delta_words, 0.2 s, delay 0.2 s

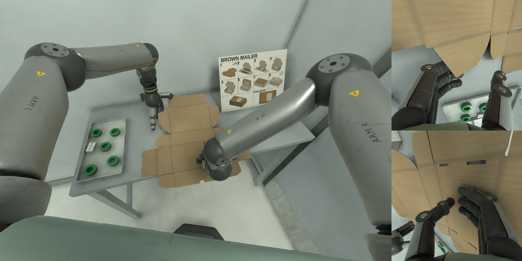R 47 593 346, -10 75 65, 12 66 -74, 6, tips 0 -13 145, 23 11 147, 0 10 146, -23 10 146. L -196 553 533, 1 99 -13, -4 -13 -99, 62, tips 0 85 141, 23 4 139, 0 5 136, -23 5 136. Base. Camera 617, 0 78 63, 100 0 0

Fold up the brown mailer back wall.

R down 11 away 1 tipaway 1 open 13t500500500i500510503m500513503r500514504 L right 5 up 34 near 17 tipaway 3 cw 8 tipright 1 close 1t500500500i500504493m500500500r500500500 B500500500
